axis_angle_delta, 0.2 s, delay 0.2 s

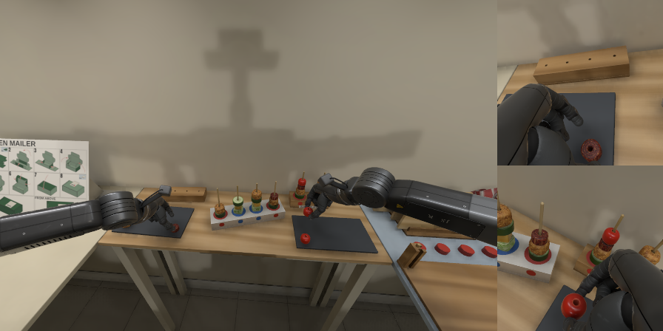R 543 -108 100, -7 33 -94, 98 20 0, 13, tips 15 27 124, 15 65 125, 7 44 68, -10 41 60, -21 39 55. L 472 340 57, 18 -30 -94, -86 -52 0, 30, tips 15 -16 125, 15 -78 126, 6 -44 74, -10 -40 65, -22 -39 59. Base. Camera 88 15 547, 83 14 -54, 16 -99 0

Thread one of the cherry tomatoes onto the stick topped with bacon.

right position: 5.8 6.8 5.9; rotation: 0.55 -0.68 -0.47 0.2; gripper: 0.0; thumb: 0.1 0.8 -0.2; index: 0.1 -0.8 -0.2; middle: 0.0 0.1 -0.3; ring: 0.0 0.1 -0.2; little: 0.0 0.0 -0.2
left position: 0.1 0.0 0.1; rotation: 0.82 -0.42 0.39 0.1; thumb: 0.0 0.0 0.0; index: 0.0 -0.1 0.0; middle: 0.0 0.0 0.0; ring: 0.0 -0.1 0.1; little: 0.0 0.0 0.0
base: 0.0 0.0 0.0
